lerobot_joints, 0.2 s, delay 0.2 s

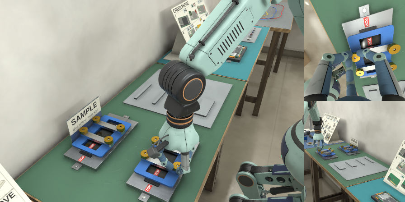R joints -52 25 100 -12 48 104, 297 392 53, 0 0 -100, 71 -71 0, 14, tips 0 -14 144, 15 6 145, -10 -11 138. Torso joints 146. Base. Camera 137 804 554, 40 -73 -56, -88 -47 -2
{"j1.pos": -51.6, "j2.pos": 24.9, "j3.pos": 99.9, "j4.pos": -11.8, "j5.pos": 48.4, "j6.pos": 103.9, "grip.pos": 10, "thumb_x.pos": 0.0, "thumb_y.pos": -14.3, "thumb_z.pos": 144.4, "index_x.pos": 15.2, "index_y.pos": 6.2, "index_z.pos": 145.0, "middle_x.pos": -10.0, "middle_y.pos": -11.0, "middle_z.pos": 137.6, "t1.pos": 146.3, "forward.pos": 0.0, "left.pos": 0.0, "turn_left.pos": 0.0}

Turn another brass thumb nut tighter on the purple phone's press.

{"j1.pos": -51.5, "j2.pos": 24.2, "j3.pos": 100.0, "j4.pos": -11.9, "j5.pos": 49.4, "j6.pos": 91.8, "grip.pos": 16, "thumb_x.pos": 0.0, "thumb_y.pos": -18.1, "thumb_z.pos": 143.8, "index_x.pos": 18.6, "index_y.pos": 11.6, "index_z.pos": 145.5, "middle_x.pos": -14.0, "middle_y.pos": -8.8, "middle_z.pos": 138.1, "t1.pos": 146.2, "forward.pos": 0.0, "left.pos": -0.1, "turn_left.pos": 0.0}
